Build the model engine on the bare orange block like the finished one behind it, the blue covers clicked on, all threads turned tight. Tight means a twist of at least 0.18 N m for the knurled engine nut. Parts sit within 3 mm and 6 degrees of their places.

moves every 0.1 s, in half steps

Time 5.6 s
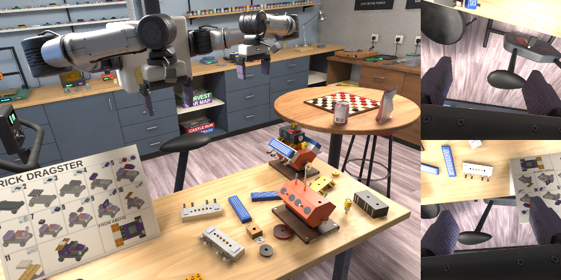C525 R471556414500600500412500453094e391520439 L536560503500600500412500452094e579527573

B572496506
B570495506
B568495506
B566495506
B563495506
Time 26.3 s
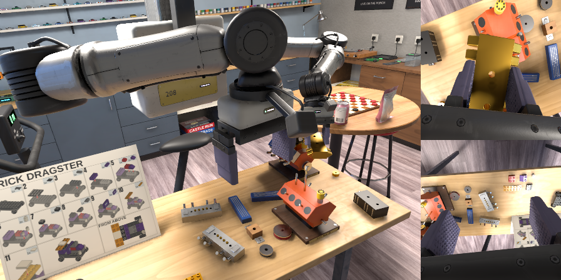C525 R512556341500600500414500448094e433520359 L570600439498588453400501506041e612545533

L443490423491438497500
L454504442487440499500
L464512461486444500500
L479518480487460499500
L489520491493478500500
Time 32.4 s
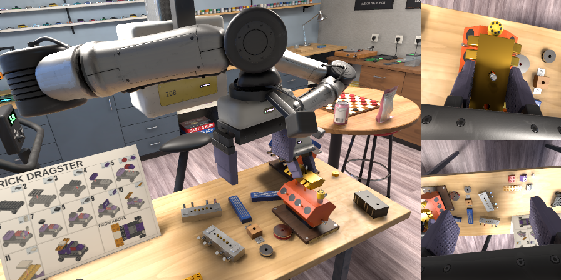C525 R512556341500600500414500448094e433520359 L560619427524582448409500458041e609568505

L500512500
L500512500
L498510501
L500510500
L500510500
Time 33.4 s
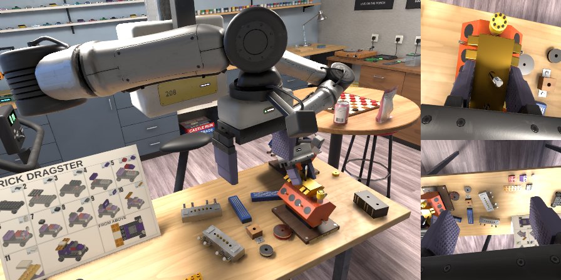C525 R512556341500600500414500448094e433520359 L560625427524582448409500458041e608570505

L500510500
L500510500
L500512500
L500510500
L500506500
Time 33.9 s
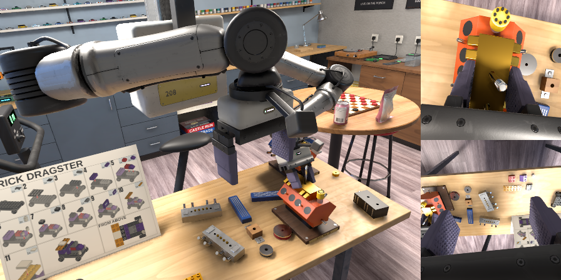C525 R512556341500600500414500448094e433520359 L560628427524582448409500458041e608572505

hold
hold
L500500500
hold
hold
hold
L500500500500500500510
L500500500500500500509
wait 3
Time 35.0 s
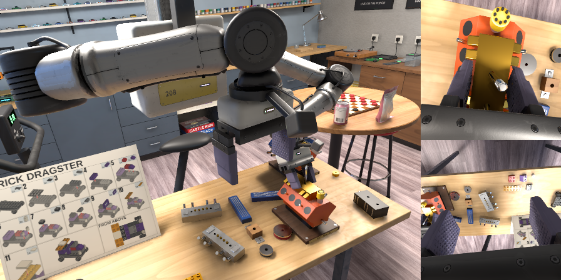C525 R512556341500600500414500448094e433520359 L560628427524582448409500458050e608572505

hold
hold
hold
L496488508
L492476517
L488464525506502501500
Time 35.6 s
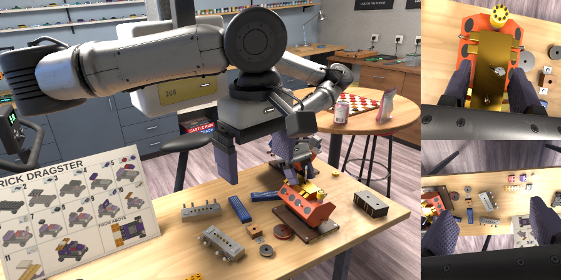C525 R512556341500600500414500448094e433520359 L559625429523582448409500459050e608571506

L479458526513502505495
L470464523527504508500
L458478516538508513500
L444494514544510516500e495494431
L434508513546508518500e485508424
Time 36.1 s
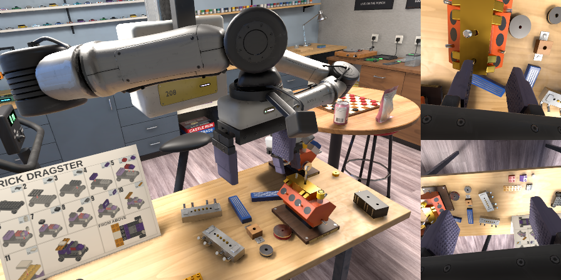C525 R512556341500600500414500448094e433520359 L548618435512596475406502465045e608568497

L424526515543508517500e475524423
L413542518538508518500e463540426
L406556518528506513500e454556435
L406568518516504506500e444566446
L409578515e439572459
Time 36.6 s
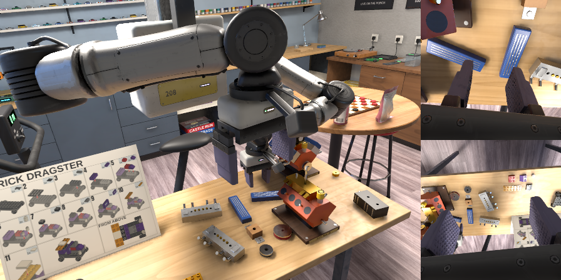C525 R512555341500600500414500448094e433520359 L524633440501600500404501470045e598580479

L416584515501500502500e439570474
L436582512e448560487
L456576510e460548498
L477556506e475530502
L491536501
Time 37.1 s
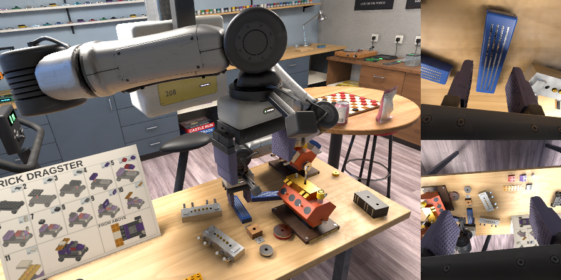C525 R512556341500600500414500448094e433520359 L511652442500600501405500470045e585594475

L499516498
L500504500
hold
hold
L500510500
L500520500
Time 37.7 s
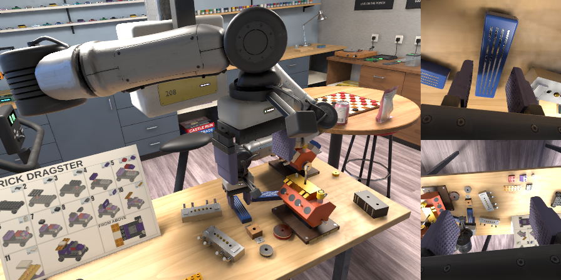C525 R512556341500600500414500448094e433520359 L511653442500600500405500470045e584595476

L500524500
L502524499
L502520499
L503514501
L500506500
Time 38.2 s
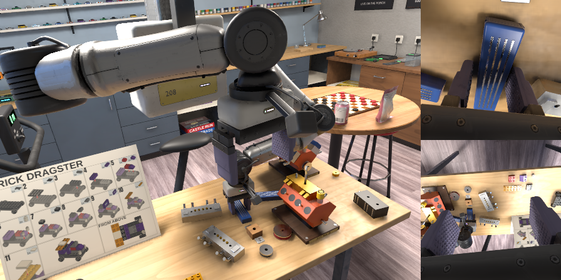C525 R512556341500600500414500448094e433520359 L511659442500600500405500470045e583597477

hold
hold
L500500500500500500460
L500500500500500500460
L500500500500500500460
hold
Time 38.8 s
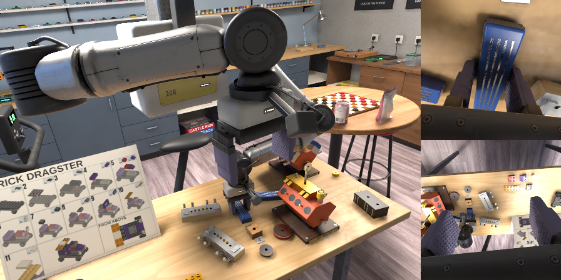C525 R512556341500600500414500448094e433520359 L511660442500600500405500470037e583597477

L500500500500500500462
hold
hold
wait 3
L500486500500504500500
L500472500500512500500
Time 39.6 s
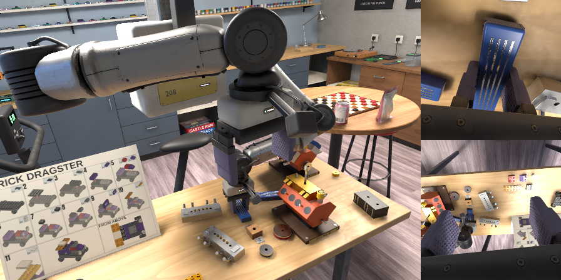C525 R512556341500600500414500448094e433520359 L511658442500600500404500472033e583597477

L498466494500536500500
L497468488500562500500e509460453
L492470481501576502500e507454442
L490472475500578500500e500454442
L486474468500578500500e490456439
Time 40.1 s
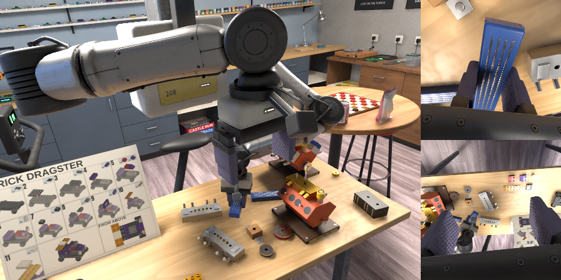C525 R512555341500600500414500448094e433520359 L509649437500600500406500533033e585587465

L484476458500578500500e485454435
L480476448500578500500e479452432
L475476442500578500500
L474480436501578502500
L473484434500580500500
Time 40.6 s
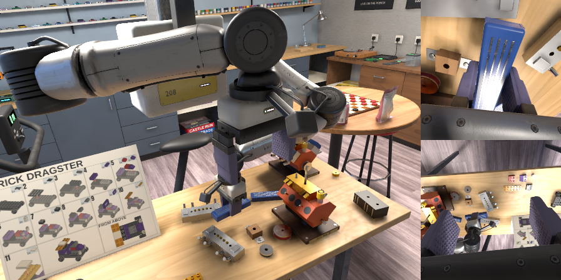C525 R512556341500600500414500448094e433520359 L503644422500600501453499588033e578574448

L474486436498580501500
L473492439498578501500
L479498447500578500500
L482504455500578500500e463470462
L485510464500580500500
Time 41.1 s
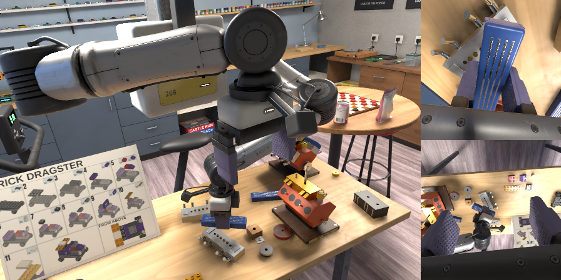C525 R512556341500600500414500448094e433520359 L497643408500600500525500597033e568565435

L489514473500580500500
L492520484498574501500
L495524489498566501500
L497526492500546500500
L499522496500524500500
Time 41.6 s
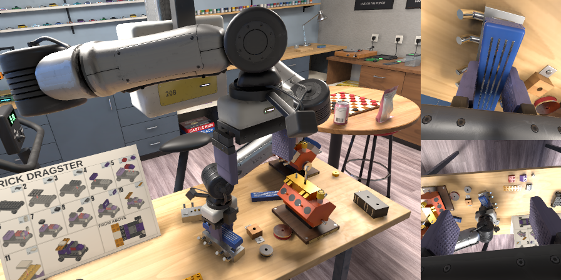C525 R512556341500600500414500448094e433520359 L495649404500600500573500568033e562564431

L500512500500510500500
hold
hold
L498506501
L499514503
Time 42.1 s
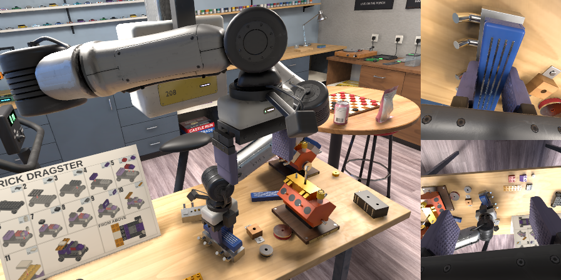C525 R512556341500600500414500448094e433520359 L495651404500600500575500566033e561565431

L499516503
L500514500
L500512500
L500512500
L500514500
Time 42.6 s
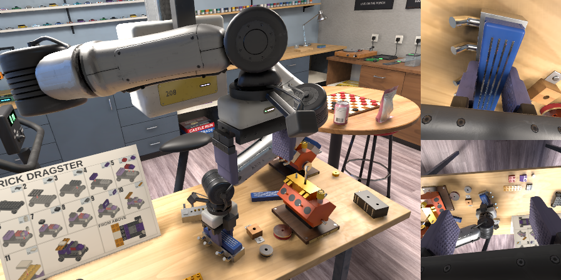C525 R512556341500600500414500448094e433520359 L495653404500600500575500566033e560567432

L501518502
L501520502
L501522502
hold
hold
L501498502e501492497
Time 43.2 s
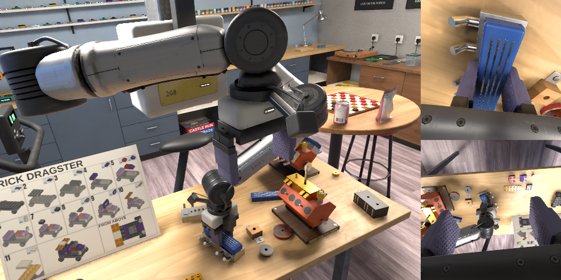C525 R512556341500600500414500448094e433520359 L495654404500600500575500567033e560567432

L501472502500496500500
L507442503498484504500
L517422503498472508500
L526408507497458514500
L532398512498446516500
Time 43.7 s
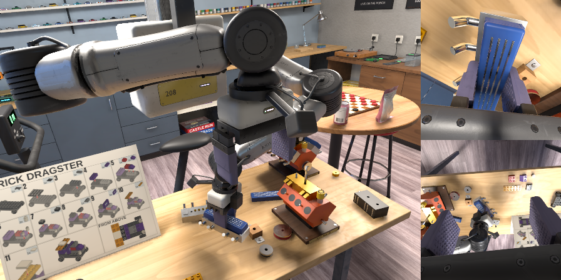C525 R512555341500600500414500448094e433520359 L498638405494600498559505580033e570558434

L541398514500440517500e578454544
L544402516501436519500e578454551
L554408519502436521500
L561412522505438521500
L570418525506440520500
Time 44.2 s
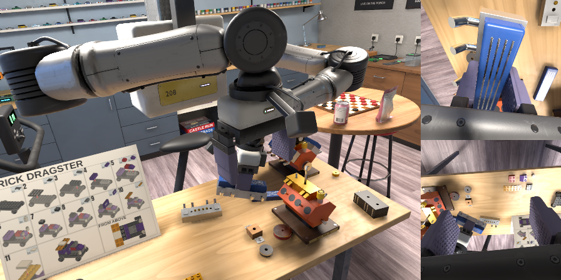C525 R512556341500600500414500448094e433520359 L513609411479597490498509600033e592547450

L576426526507442522500
L583436531508442523500
L589444532511444524500
L594454533514444524500
L594464533514444524500e541486622
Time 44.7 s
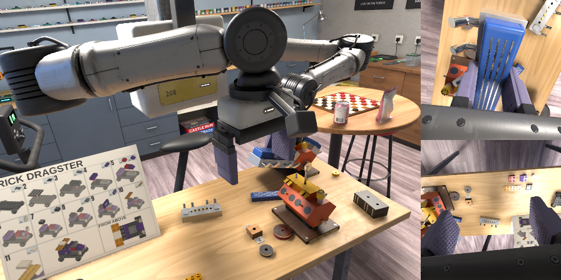C525 R512556341500600500414500448094e433520359 L535595418466593485450496587033e610542481

L596476535517442525500e532490623
L597488533518442527500e520494616
L594504533520442530500
L589518532523444530500
L579536529526444531500
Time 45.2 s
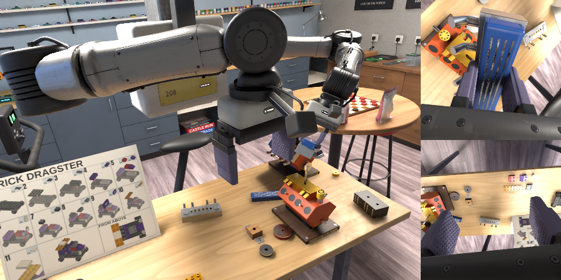C525 R512556341500600500414500448094e433520359 L563594428451584478417462540033e615542511

L569550524526444531500
L559566520527446533500
L551578519530448533500
L541588514528452532500e496526508
L531590510526458528500
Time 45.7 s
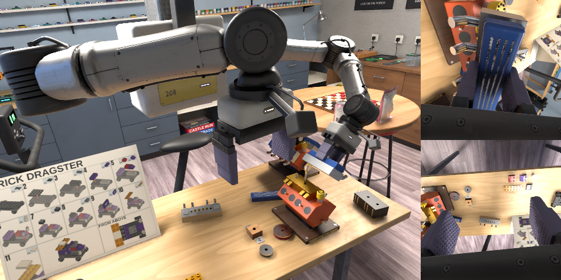C525 R512556341500600500414500448094e433520359 L577614433438574472427433486033e614548521

L522582507521470520500
L513568505513482513500
L503544501507490507500
L496524498
hold
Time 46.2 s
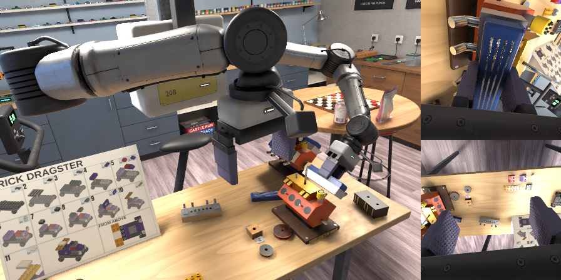C525 R512556341500600500414500448094e433520359 L578628433435571471436429470033e613555518

L500502500
hold
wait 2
L499500498
L498502497
L495506496502500499500
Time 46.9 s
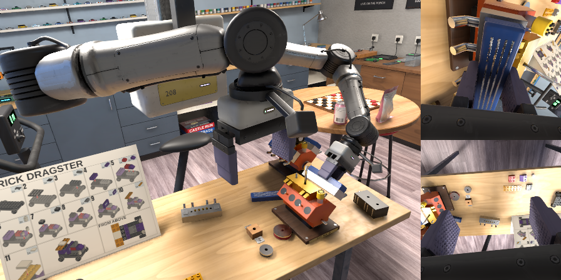C525 R512556341500600500414500448094e433520359 L578628433436571471436429471033e613555518

L493506497
L492506496
L493508497
L493508497
L493508497
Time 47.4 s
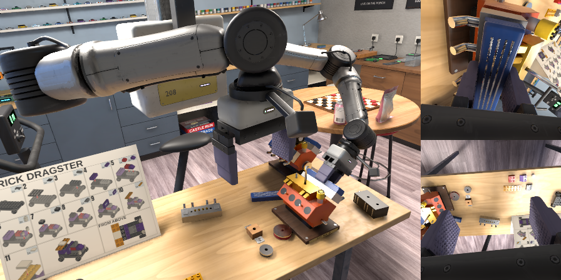C525 R512556341500600500414500448094e433520359 L576631432436571472435430470033e613557516

L493506497
L493506497
L495506496
hold
hold
L498500501500500500510
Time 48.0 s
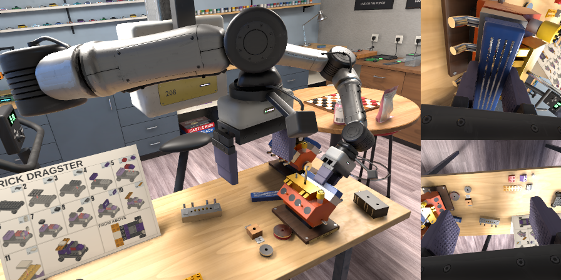C525 R512556341500600500414500448094e433520359 L575632431436571471435430470033e613558515

hold
hold
hold
hold
hold
L509490503
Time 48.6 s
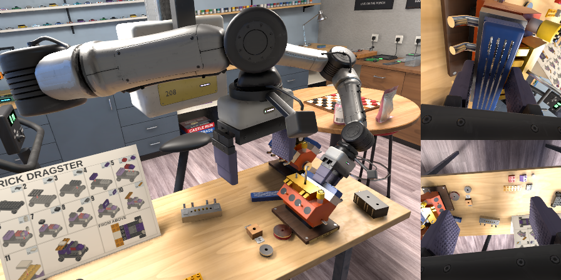C525 R512556341500600500414500448094e433520359 L575632432436571472435430470043e613558515

L523478509501500497500
L536470514502502489500e507466517
L545472513506504477519
L558488507511508466500
L573510504514510459500
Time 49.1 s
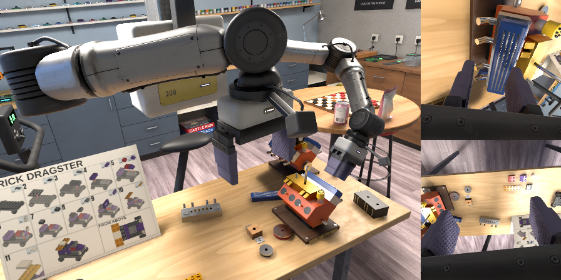C525 R512556341500600500414500448094e433520359 L587626434450584478422446470047e614550518

L590526502514510457500
L604538500514508457500
L604548500515510458500
L592556501515510458500e499506455
L569560499515510461500e497508449
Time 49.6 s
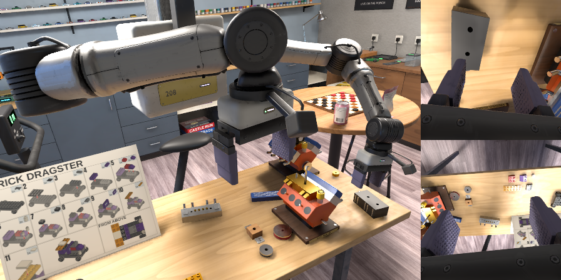C525 R512556341500600500414500448094e433520359 L613639434485599494405484473062e614550509

L548560499513510465500
L524550500510506476500
L508536502507502488500
L502518503
hold
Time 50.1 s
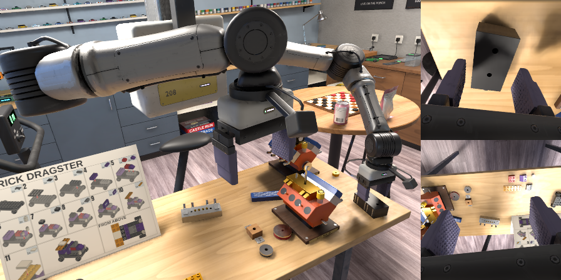C525 R512556341500600500414500448094e433520359 L618648435500600500403500476062e613554501

hold
hold
L499510498
L500522500
L500530500
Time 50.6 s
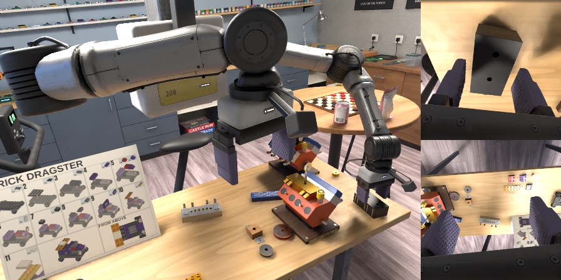C525 R512556341500600500414500448094e433520359 L618651435500600500403500476062e613555500

L500530500
L499524498499502498500
L499516498
hold
L501502502
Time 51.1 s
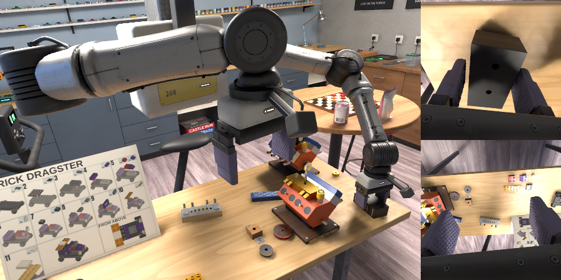C525 R512556341500600500414500448094e433520359 L618656434500600500403500477062e612558498

L500500500500500500460
L500500500500500500460
L500500500500500500460
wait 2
L500500500500500500460
L500500500500500500490
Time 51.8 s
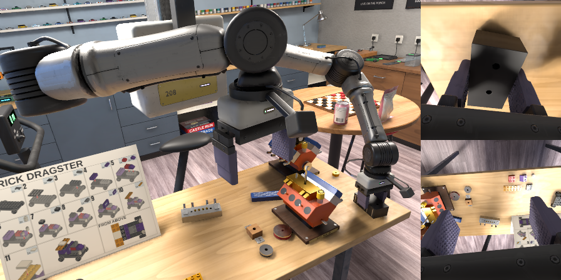C525 R512556341500600500414500448094e433520359 L618656434500600500403500477049e612558498

L500500500500500500490
L500500500500500500490
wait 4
L500484500500502500500
L499466498500510500500
L493446497500534500500e509466513
L486434497500558500500e511458512
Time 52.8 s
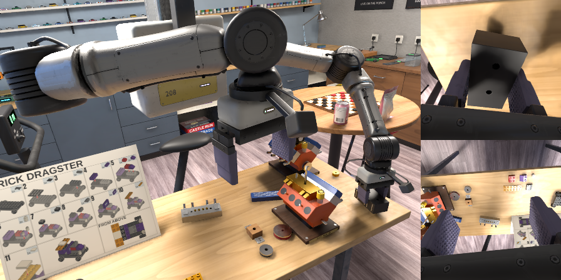C525 R512556341500600500414500448094e433520359 L617649434500600500401500488049e613554500

L479430497500572500500
L472432497500578500500
L463430496500578500500
L456428496500578500500
L448426494502578499500
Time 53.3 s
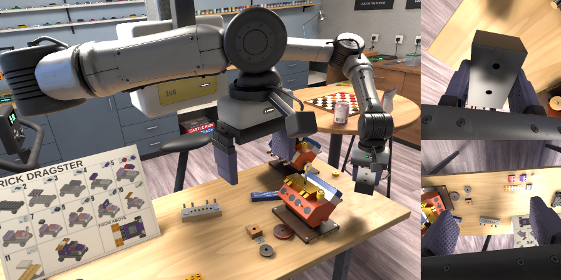C525 R512556341500600500414500448094e433520359 L608630434500600499417501556049e615545506

L438424494503576501500e503466501
L431426491501576502500e502464496
L428428493501576502500e502464492
L423434494500576500500
L422438492500578500500
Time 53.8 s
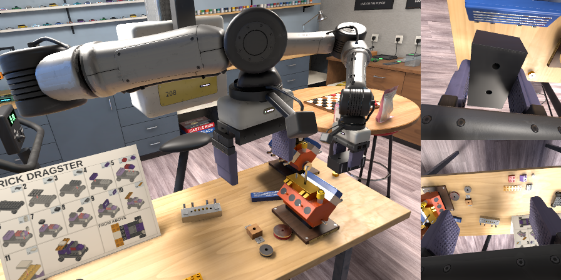C525 R512556341500600500414500448094e433520359 L590610432501600500475500597049e615536505

L422446492501578502500
L427454491501578502500
L431466494500578500500e495480465
L436478495500578500500e494482463
L443492495501578502500e494490463
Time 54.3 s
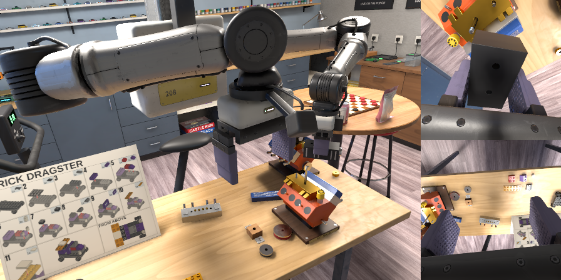C525 R512556341500600500414500448094e433520359 L570599430501600500548500588049e614530496

L451500495501578502500e493498464
L458508495500574500500e493498464
L464516497500562500500e493504468
L476518497498542501500e495506479
L487520499500522500500
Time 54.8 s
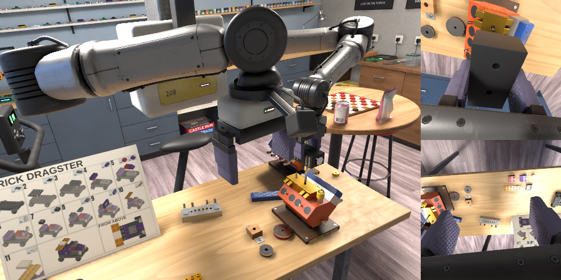C525 R512556341500600500414500448094e433520359 L560602429500600500589500545049e612531487

L496510501500508500500
hold
hold
hold
L500500500
L502502499
